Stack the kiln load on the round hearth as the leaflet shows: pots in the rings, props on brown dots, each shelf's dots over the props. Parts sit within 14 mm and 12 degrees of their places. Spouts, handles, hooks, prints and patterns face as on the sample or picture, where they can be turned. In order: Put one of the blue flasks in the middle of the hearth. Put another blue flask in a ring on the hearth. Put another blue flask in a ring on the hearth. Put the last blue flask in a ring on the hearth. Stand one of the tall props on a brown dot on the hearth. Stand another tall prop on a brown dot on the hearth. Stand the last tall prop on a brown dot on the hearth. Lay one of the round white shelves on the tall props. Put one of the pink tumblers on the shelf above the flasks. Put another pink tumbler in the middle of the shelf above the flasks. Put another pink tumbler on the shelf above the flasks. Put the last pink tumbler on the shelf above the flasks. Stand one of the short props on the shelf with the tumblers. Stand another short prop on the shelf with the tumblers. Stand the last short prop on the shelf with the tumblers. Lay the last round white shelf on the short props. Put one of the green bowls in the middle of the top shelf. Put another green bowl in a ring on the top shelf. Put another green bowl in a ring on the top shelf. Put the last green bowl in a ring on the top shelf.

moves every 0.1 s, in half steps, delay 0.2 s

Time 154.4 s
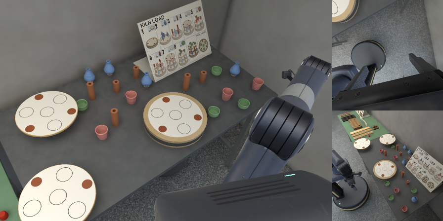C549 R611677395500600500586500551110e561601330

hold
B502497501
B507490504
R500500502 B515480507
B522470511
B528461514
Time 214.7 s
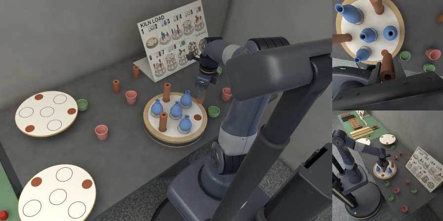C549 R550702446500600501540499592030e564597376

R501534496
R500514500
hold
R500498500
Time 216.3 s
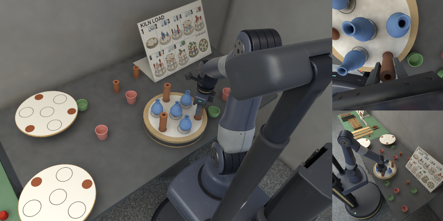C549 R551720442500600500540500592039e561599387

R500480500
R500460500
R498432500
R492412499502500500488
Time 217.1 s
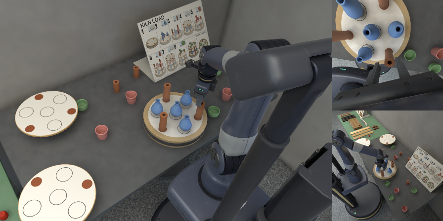C549 R549704442500600502540498592041e564597372

R431508422518492502500
R437514418520490501500
R439516417522490501500
R443516419524490501500
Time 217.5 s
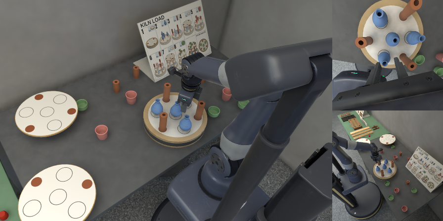C549 R530701428500599514535487593036e570597361

R447516422526488501500
R450516426524488501500
R450516424524488501500
R449516422526488501500
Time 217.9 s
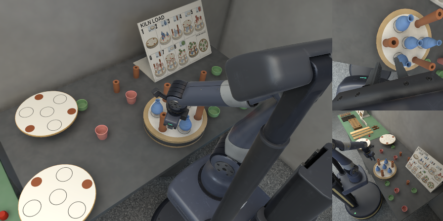C549 R518704411499595533528469591036e578598361

R449518420528488500500
R447518416529488502500
R448518414528488500500
R448518412528488500500
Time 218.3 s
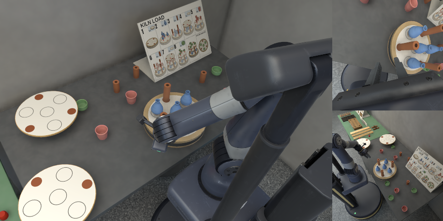C549 R506707394495586551521451584036e568597368

R446518410528486500500
R448516412528486500500
R448516414528488500500
R448516412528488500500
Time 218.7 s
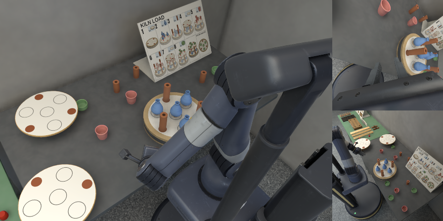C549 R494711374489572568514433573036e544600357

R448516412528488500500
R448516414528488500500
R446516414530488500500
R446516414530488500500
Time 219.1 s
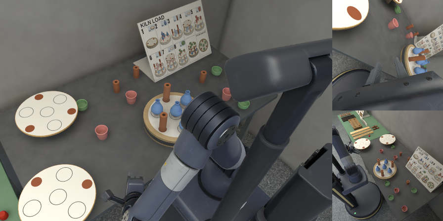C549 R483714354483556581508418557036e528611336

R444516415530486500500
R444514415528486500500
R442514415528486500500
R438514415530486500500
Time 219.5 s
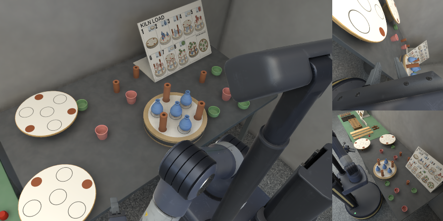C549 R470717335475535590503407537036e519628317

R435516418532488500500
R432516426530488500500
R424518444526488501500
R423516468520490499500
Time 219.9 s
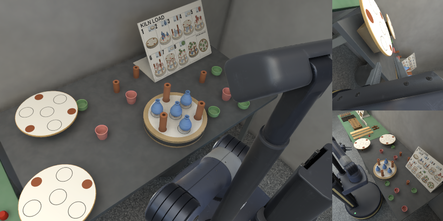C549 R457721315467514593501401516036e513649304

R441510500512494500500
R466502521
R485498520
hold
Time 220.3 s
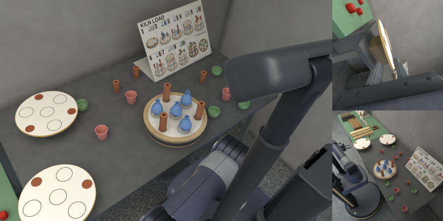C549 R443724307462500593500400500036e507668300

R499500504
hold
hold
hold
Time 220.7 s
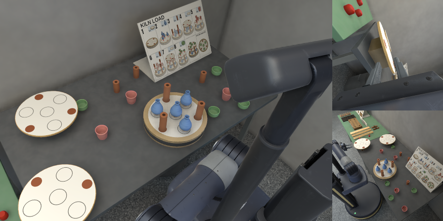C549 R441724310461500592501400500036e506668302

R503498504
hold
hold
hold
R494498517
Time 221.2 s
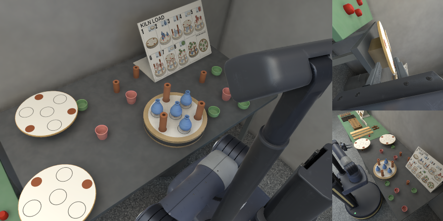C549 R441724310461500592501400500036e506667302

R485498536
R475498558
R471498572
R473500570
R477500555500498500486
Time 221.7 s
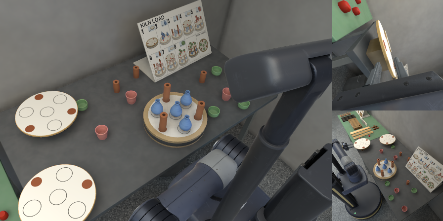C549 R438724315461500592501400500036e503665305

R485498536
R491498523
hold
R499500506
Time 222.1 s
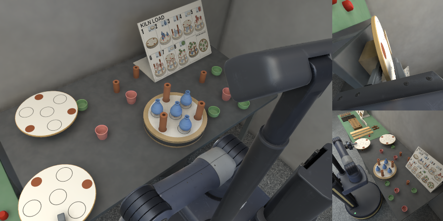C549 R432724329460499592501400500025e499661311

R501500506500502500478
hold
R499496504500500500500
hold
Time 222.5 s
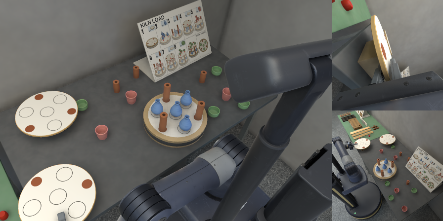C549 R432724330461500592500400500013e498661312

R499496504
R499490504
R499480504
R499460504
R503440506
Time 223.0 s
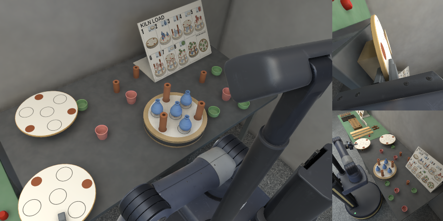C549 R432724330461500592500400500008e498661312

R519430522507504505500
R538428539506506503500
R556434559506512503500
R568446574506516503500
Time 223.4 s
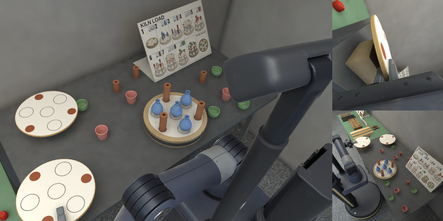C549 R433715333461502592499400502008e501651315

R573458579506516503500
R575464581506514501500
R578468583506514501500
R578470585506516501500
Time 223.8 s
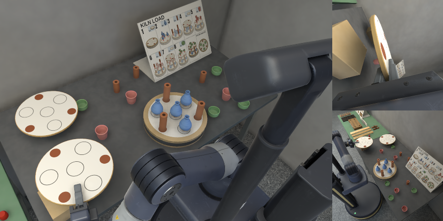C549 R447704347470502596499400502008e506636322

R578474585506516501500
R578478583506516503500
R578478583506514501500
R578480585506514501500
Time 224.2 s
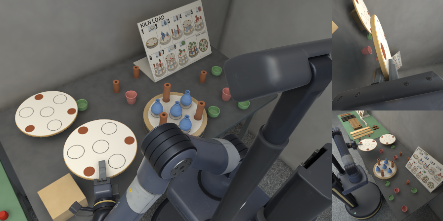C549 R463699366481503598499400503008e511625331

R580482584508516501500
R580484582508516501500
R580486582506516501500
R578486583506516499500
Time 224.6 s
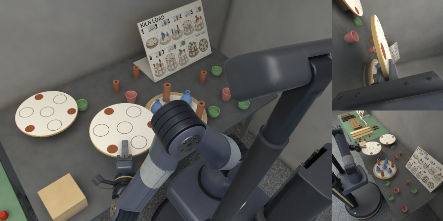C549 R480696384492502600500400502008e515617341

R578488583506516499500
R580490582508514499500
R580494582508514499500
R580496582506516499500
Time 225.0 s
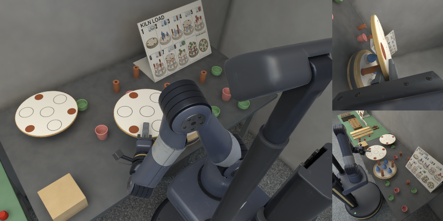C549 R497694402503503600500400503008e518612351

R573500575506516499500
R565504566506514499500
R553508553506510499500
R542510541506506499500
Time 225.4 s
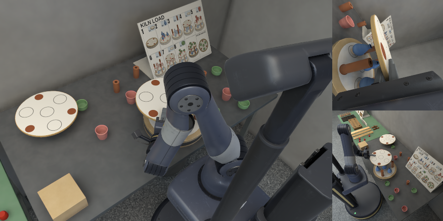C549 R513694420514503599500400503008e519610363

R525510523508504499500
R511510511
R504504503
hold
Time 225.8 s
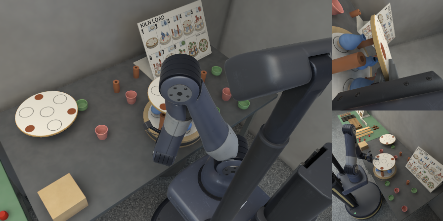C549 R522697429518503598501400503008e515612371

R502494502508500497500
hold
R502494500510500499500
R502494500
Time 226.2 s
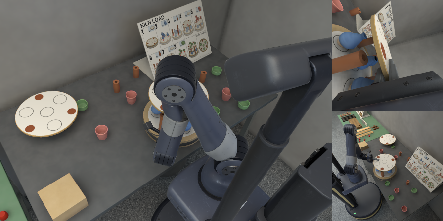C549 R523699430519502598500400502008e513614372

hold
hold
hold
R502492500
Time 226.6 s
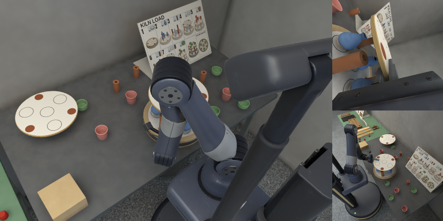C549 R522699430519500598500400500008e511615372

R504492497508500499500
hold
R502494500
hold
hold
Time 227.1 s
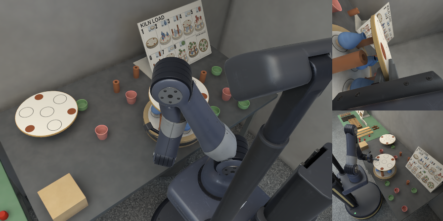C549 R523699430519499598500400499008e511615372

R502500500
R502506500
R502510500
R502510500
R502510500
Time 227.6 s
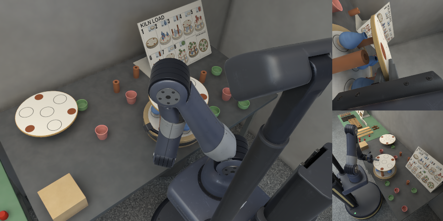C549 R523700430519499598500400499008e509616372

R502510500
R502506500
R502504500
R502504500
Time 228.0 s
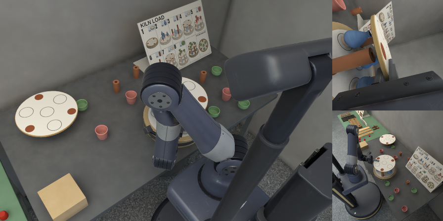C549 R522704430519499598500400499008e505620372

R502502502
R502500502
R504498499
R502498500
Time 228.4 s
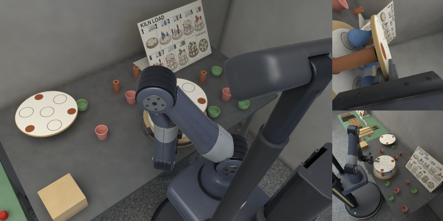C549 R522706430519499598500400499008e502622372

R502500500500500500522
hold
hold
hold
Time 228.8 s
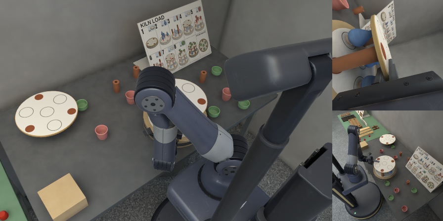C549 R522706430519500598500400500012e502623372

R502500498
R498500482
R495498460
R489498431
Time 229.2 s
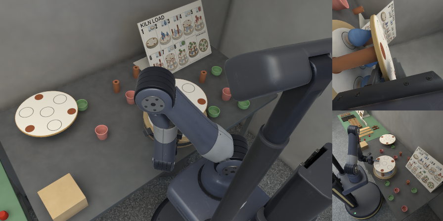C549 R522706429519499598500400500030e501623372

R482496408500500500540
R471486405500500500540
R461470420498502502540
R459444465493504505534
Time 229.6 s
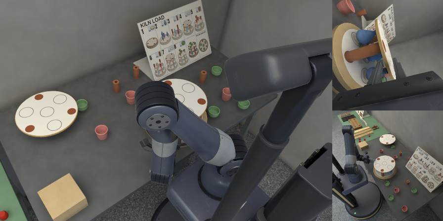C549 R520706415518499598500400499033e503622356

R466424515491506507500
R489424556489506510500
R514436579485506510500
R538450588483508512500
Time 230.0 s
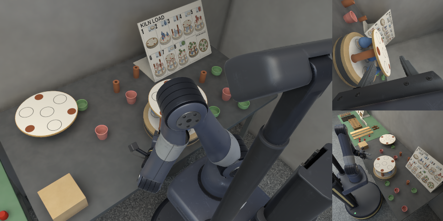C549 R511695406521504598503400504069e519611354

R550460588482510515500
R560470587480510515500
R566478584478510515500
R571486581476512517500
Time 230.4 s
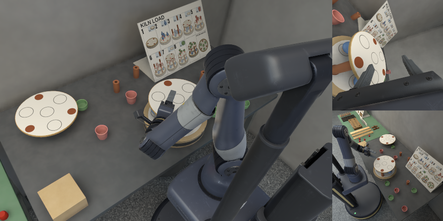C549 R518683424526519595512402516076e544599368

R575492579476512517500
R579496578476512517500
R580498574476512517500
R582502572476512517500
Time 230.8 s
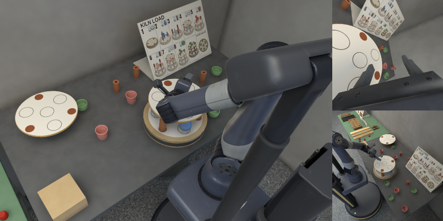C549 R533680443531538587526409531076e568597367

R582506570478512517500
R584510570478512517500
R586512567476512517500
R587514565476512517500
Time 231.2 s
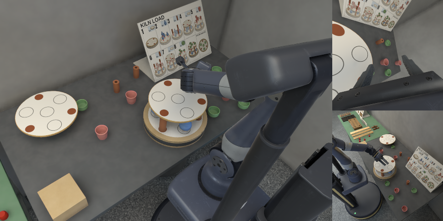C549 R551680458532557575540420544076e572597359

R589518563478512517500
R589520561478512517500
R591522561478514517500
R589526559478514515500
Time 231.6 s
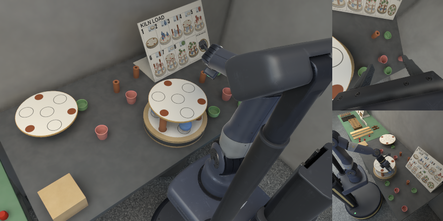C549 R570684472530574561554435553076e566597366

R590530555476512515500
R588532553476512515500
R587534551478512515500
R587538549478512517500
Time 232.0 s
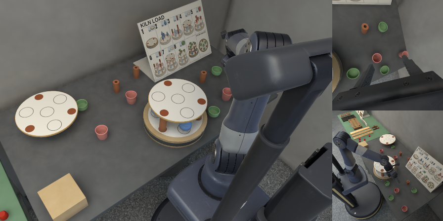C549 R589689485524587544567452558076e567598386

R587540547476512517500
R584546543476512515500
R580552540478514515500
R577558536478514515500
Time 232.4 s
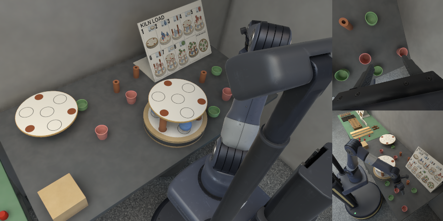C549 R608698496515596525577473558076e577607408

R573564533478512515500
R564574526483508512500
R551576517489506508500
R531562508495504505500
